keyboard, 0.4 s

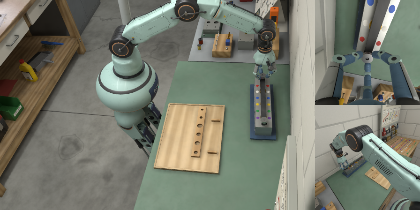R 313 1158 1204, -1 100 0, -91 -1 42, 27, tips 0 -21 147, 18 10 147, -19 12 147. Base. Camera 1270, -12 72 68, 99 16 0

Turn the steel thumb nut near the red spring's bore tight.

> k1 e46 x18 thumb 0 12 -7 index -16 -9 -8 middle 15 -9 -8
